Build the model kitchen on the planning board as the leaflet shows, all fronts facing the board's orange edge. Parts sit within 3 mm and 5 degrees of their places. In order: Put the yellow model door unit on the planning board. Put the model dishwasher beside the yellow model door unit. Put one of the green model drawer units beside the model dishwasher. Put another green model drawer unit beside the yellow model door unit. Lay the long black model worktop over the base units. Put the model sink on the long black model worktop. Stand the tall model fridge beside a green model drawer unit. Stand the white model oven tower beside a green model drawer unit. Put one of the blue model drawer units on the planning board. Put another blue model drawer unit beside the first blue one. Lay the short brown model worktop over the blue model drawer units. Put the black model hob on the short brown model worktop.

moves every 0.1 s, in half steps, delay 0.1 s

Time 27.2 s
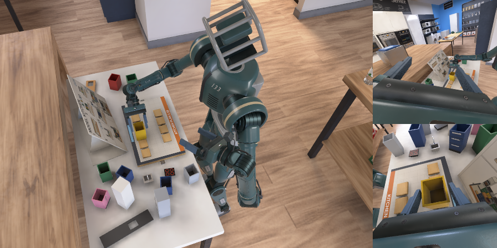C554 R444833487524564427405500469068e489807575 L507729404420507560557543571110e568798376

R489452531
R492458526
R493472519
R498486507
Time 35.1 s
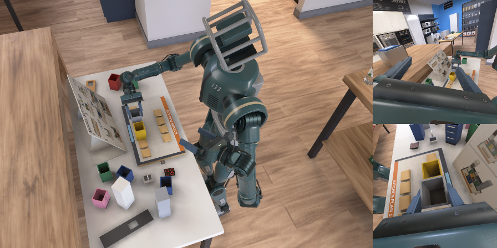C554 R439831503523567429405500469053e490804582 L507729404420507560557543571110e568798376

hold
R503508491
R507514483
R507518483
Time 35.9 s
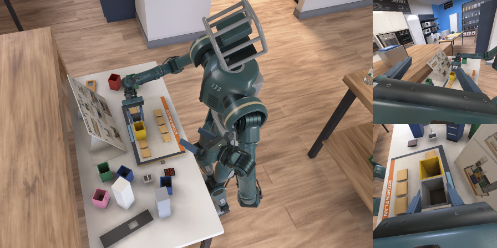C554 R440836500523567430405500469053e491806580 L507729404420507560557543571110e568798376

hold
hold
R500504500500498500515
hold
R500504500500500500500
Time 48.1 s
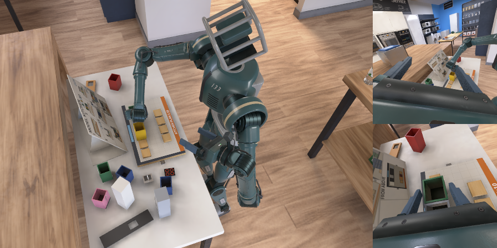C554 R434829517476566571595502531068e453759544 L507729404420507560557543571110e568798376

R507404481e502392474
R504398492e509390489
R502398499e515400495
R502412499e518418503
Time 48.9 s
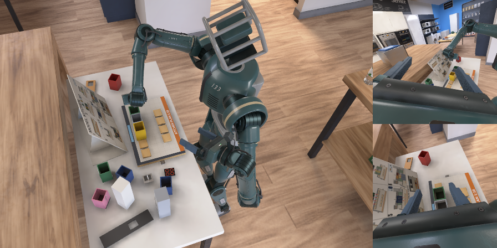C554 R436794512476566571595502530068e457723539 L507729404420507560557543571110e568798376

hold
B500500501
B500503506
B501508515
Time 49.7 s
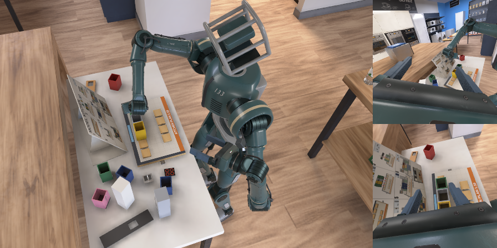C554 R437794491469566568592502540068e455723520 L519729391414507551549543576110e583798370

B501531561
B501534565
B502536569
B501537572
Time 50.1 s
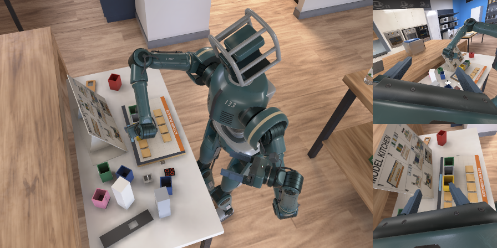C554 R445794454456566561582502557068e457723486 L544729372406507533533543584110e611798363

B501537573
B501536572
B501534568
B501532563
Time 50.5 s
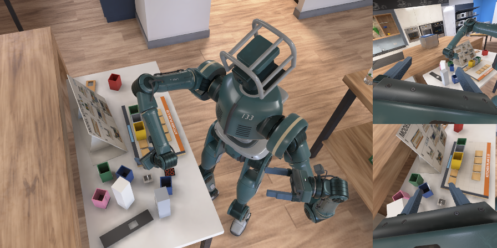C554 R461794416444566550568502573068e466723449 L575729356401507513515543589110e642798363

B501529557
B501525550
B501521541
B501516531
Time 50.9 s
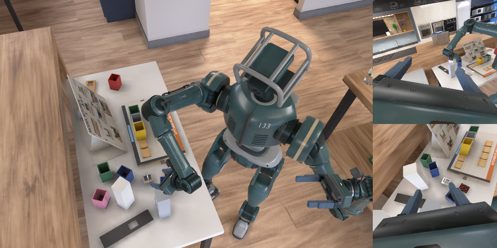C554 R477794391437566541556502583068e477723425 L600729350400507497501543590110e665798366

B501510520
B501504509
hold
hold
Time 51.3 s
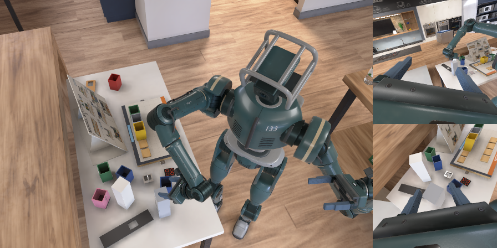C554 R482794385436566539553502585068e480723419 L605729349400507494497543590110e670798367

hold
hold
hold
hold
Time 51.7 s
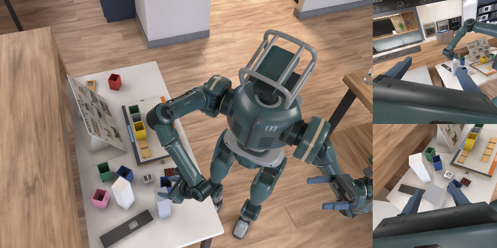C554 R481794386436566539553502585068e480723419 L605729349400507494498543590110e670798367

R473502515499506496508
R447504530496512495500
R423506542494518494500
R414506545493520492500
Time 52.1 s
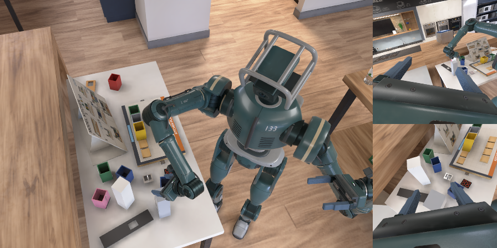C554 R472794391441569542560502580076e473723427 L605729349400507494498543590110e670798367

R408506548493522492500
R410506548493520492500
R408506548493520492500
R410506546493520492500
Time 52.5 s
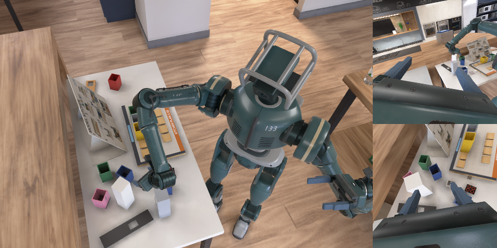C554 R455796400452575546570502571076e465724439 L605729349400507494498543590110e670798367

R408506547491522492500e475508560
R410508546491522492500e479512557
R410512546492520494500e475532554
R410518546492520494500e479536547
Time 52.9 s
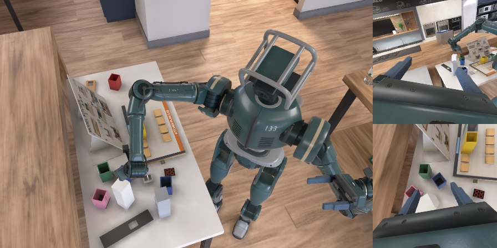C554 R433798412465581548582501557076e458729456 L605729349400507494498543590110e670798367

R410526546492520494500e483542537
R413534543492520494500e487542525
R421550540492518496500e490540509
R431564533493516498500e495544504
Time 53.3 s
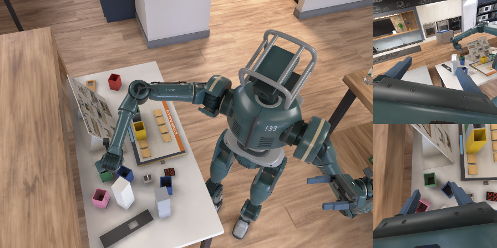C554 R414805422477585547590500545076e455737462 L605729349400507494498543590110e670798367

R447582525495512497500e496556495
R466590517497508499500
R483580507
R496560499498500501500
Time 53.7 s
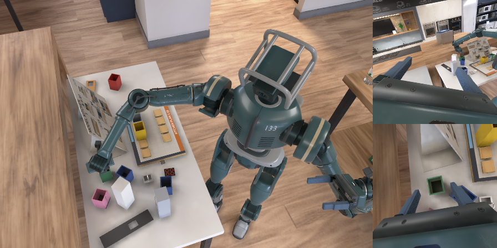C554 R406823426481586547592499538076e455748458 L605729349400507494498543590110e670798368

R501532497
hold
hold
R500500500
R501504502
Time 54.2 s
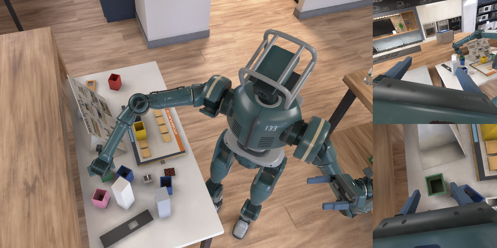C554 R406827426481587546592500538076e455750458 L605729349400507494498543590110e670798368

R497526509
R493546517499502503500
R493552519
R493546517
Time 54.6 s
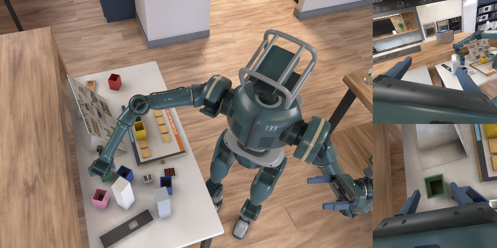C554 R405833428480587546593501538076e455754458 L605729349400507494498543590110e670798368

R495536512501500502500
R497526509
R497514505
hold
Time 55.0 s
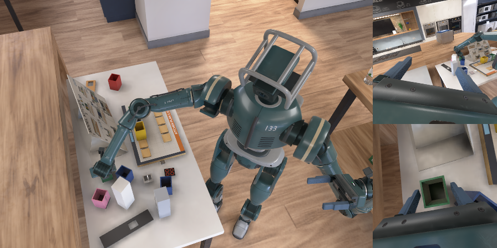C554 R404840431480586546593502538076e456757457 L605729349400507494498543590110e670798368

hold
hold
R500500500500500500460
R500500500500500500460
R500500500500500500460
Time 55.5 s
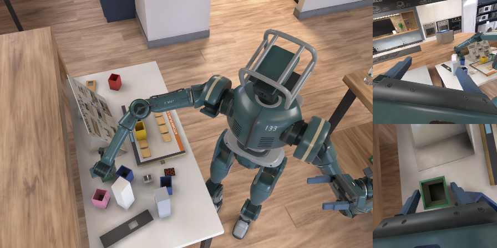C554 R404841431480586546593502538068e456757457 L605729349400507494498543590110e670798368

R500500500500500500460
R500500500500500500460
R500500500500500500490
R500482500500500500490
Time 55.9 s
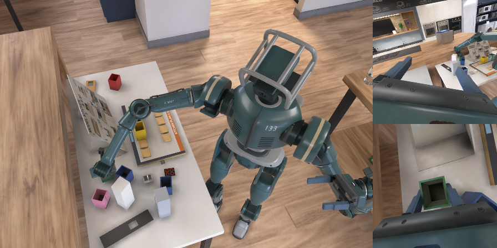C554 R404841430480586546593502538053e456757457 L605729349400507494498543590110e670798368

R500452500500500500490
R502420499500498500500
R504400501500496500500
R509392501500490500500
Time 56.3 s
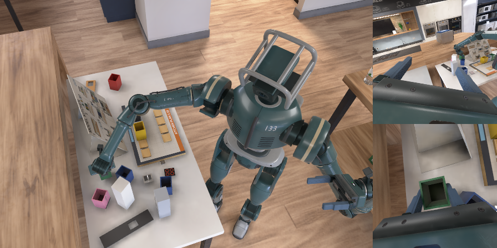C554 R404828430479586546592502539053e454749463 L605729349400507494498543590110e670798368

R518394503500480500500
R524410503500472500500e501454554
R527436504502466499500e504466551
R530460501502462499500e504486551
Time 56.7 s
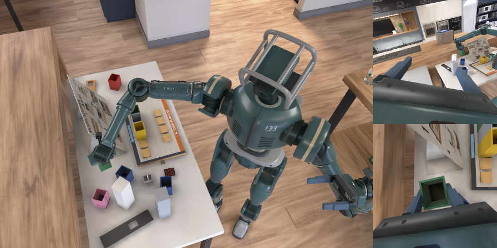C554 R408810431473587542586503551053e454741473 L605729349400507494498543590110e670798367

R530480503502462499500e504500551
R530494503500462500500e505506547
R530504501500462500500e505508542
R532510500500462500500e506512538
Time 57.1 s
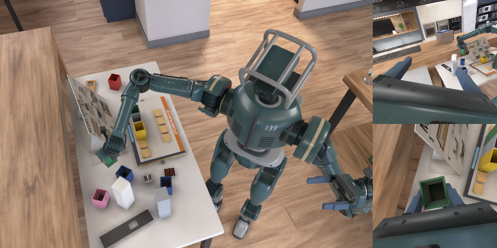C554 R415804432461586532566502575053e455740486 L605729349400507494498543590110e670798368

R532510500500462500500e507518542
R532510500500462500500e508520537
R532510500502462499500
R532510500500462500500
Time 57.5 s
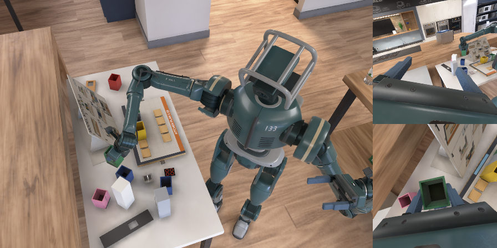C554 R422806431453586520542502591053e457744494 L605729349400507494498543590110e670798367

R530510503500462500500
R529510505500462500500
R527510506500462500500
R527510506500462500500
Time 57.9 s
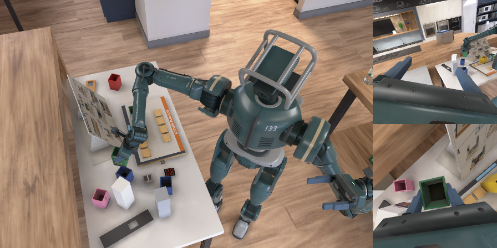C554 R428809432449586506514501599053e461748504 L605729349400507494498543590110e670798367

R526510508500462500500
R524510509500462500500
R525510511500462500500
R523508512500462500500
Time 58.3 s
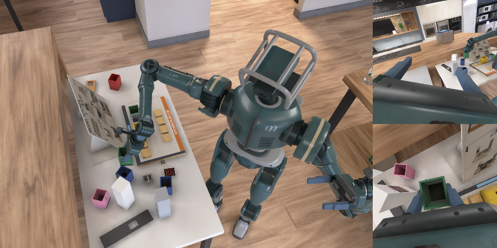C554 R434811434449586492485501599053e466752514 L605729349400507494498543590110e670798367

R521508514502462499500
R520510517502464499500
R518512517500462500500e543522549
R518510517500462500500e545522548
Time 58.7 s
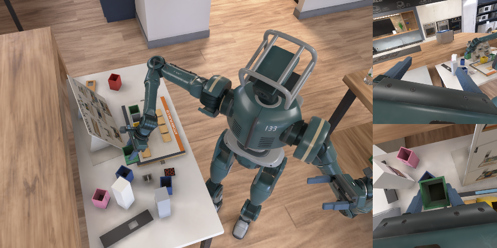C554 R439813437454586479458500591053e475756524 L605729349400507494498543590110e670798367

R517508520500462500500e545516542
R516510522500462500500e547512542
R514510523500462500500e546508538
R512510525500460500500e544504532
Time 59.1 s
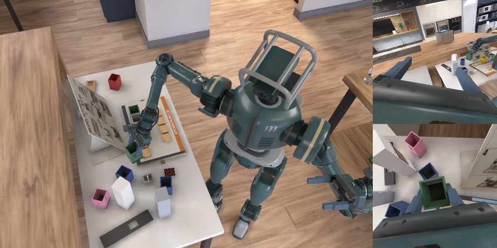C554 R442815440460586468437501578053e482758531 L605729349400507494498543590110e670798367

R511510528500462500500
R511510528500462500500
R509510529501460502500
R508510531503460501500e530494520
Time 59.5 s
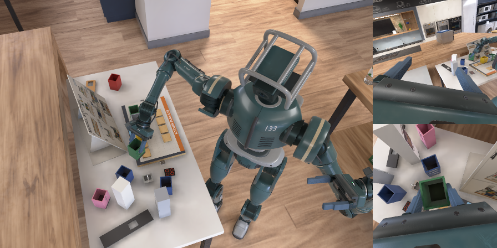C554 R445817446472586457418501557053e491758537 L605729349400507494498543590110e670798367

R507510534502462499500e526500515
R507508534500462500500
R507510534500462500500
R509512533503460501500
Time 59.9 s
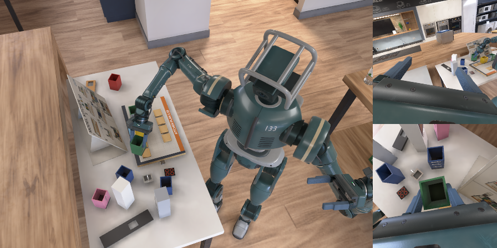C554 R446820454486586451404500528053e498757541 L605729349400507494498543590110e670798367

R509512533503460501500
R507512535500460500500e509510503
R507514535500462500500e509514503
R507516535500462500500e502510499
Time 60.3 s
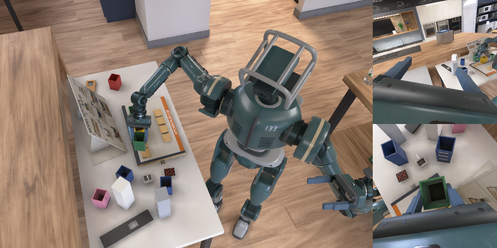C554 R448823461501586449400500499053e499759542 L605729349400507494498543590110e670798367

R507520534500462500500e494508496
R505528530502466499500e492506496
R505536522502476499500e490506495
R504530513500486500500
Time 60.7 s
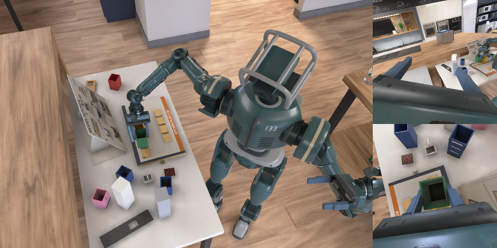C554 R450828468513586451403500474053e498760541 L605729349400507494498543590110e670798367

R502514506501494502500
hold
hold
hold
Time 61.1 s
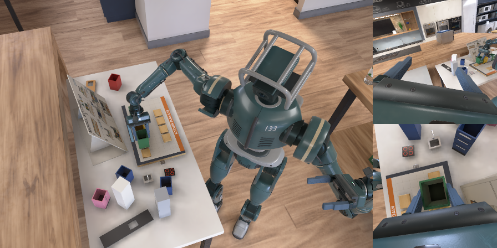C554 R450831469515586452405500470053e498760541 L605729349400507494498543590110e670798367

R498508507
R495514512499500498500
R495516512
R497516511
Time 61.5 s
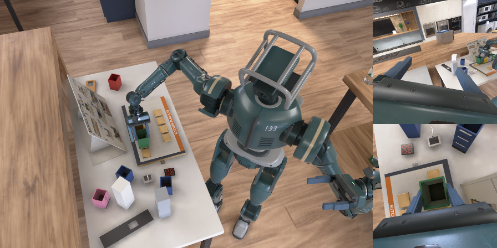C554 R449833471516586452405501470053e497761540 L605729349400507494498543590110e670798367

R500516506
R499514503
R498514501
R500512500
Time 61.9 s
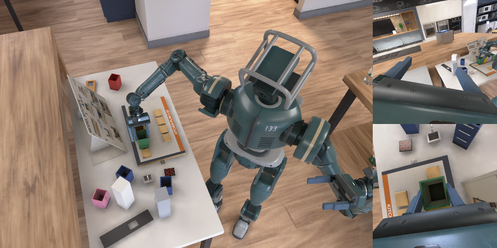C554 R449836472516586452405501470053e497761540 L605729349400507494498543590110e670798367

hold
R500502500
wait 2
R500502500500500500515
hold
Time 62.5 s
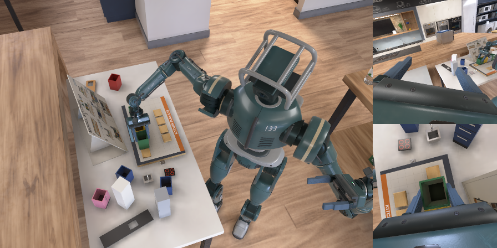C554 R449837472516586452405501470053e497761540 L605729349400507494498543590110e670798367

hold
hold
R499492503
R497480509
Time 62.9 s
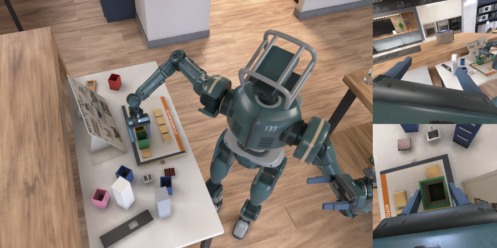C554 R449837472516586452405501470068e497761540 L605729349400507494498543590110e670798367

R497468516e515498508
R493456519e518498509
R493454519
R493462517
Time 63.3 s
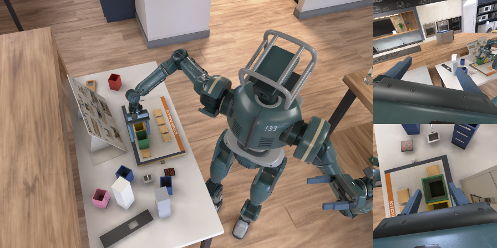C554 R448830475516586452405500470068e500760542 L605729349400507494498543590110e670798367

R495476512
R497488505
hold
hold
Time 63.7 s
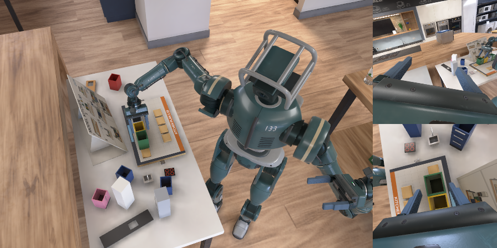C554 R447825477516586452405501470068e501759542 L605729349400507494498543590110e670798367

hold
R499492471502508499511
R495482439503520501500
R493476412505528503500e468490485
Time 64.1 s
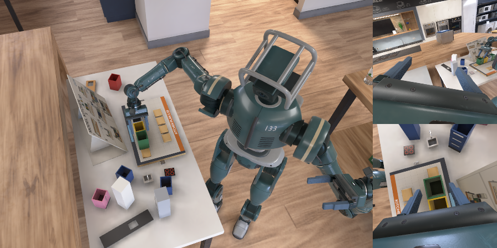C554 R447823471513587452403501476068e499758541 L605729349400507494498543590110e670798367

R491472400507532502500e455490477
R490470396506532500500e441486467
R492470396506534500500e434482458
R493470395506534500500e432484453
